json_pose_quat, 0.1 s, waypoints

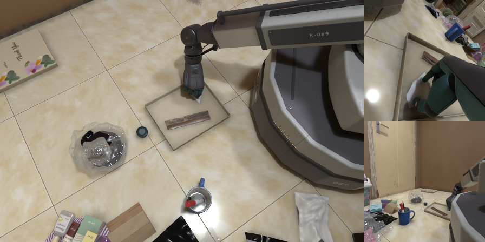R 527 25 18, 1 -2 -100, -31 95 -2, 21, tips 15 20 122, 15 74 123, 6 36 87, -9 31 79, -19 32 71. Camera 486 564 946, 7 -39 -92, -98 -21 2
{"arm": {"position": [0.527, 0.025, 0.018], "rotation": [0.004, -0.157, 0.988, -0.009], "gripper": 0.021, "thumb": [0.015, 0.020, 0.122], "index": [0.015, 0.074, 0.123], "middle": [0.006, 0.036, 0.087], "ring": [-0.009, 0.031, 0.079], "little": [-0.019, 0.032, 0.071]}}

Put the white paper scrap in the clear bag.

{"arm": {"position": [0.527, 0.024, 0.012], "rotation": [0.007, -0.158, 0.987, -0.011], "ring": [-0.009, 0.032, 0.078], "little": [-0.017, 0.032, 0.070]}}
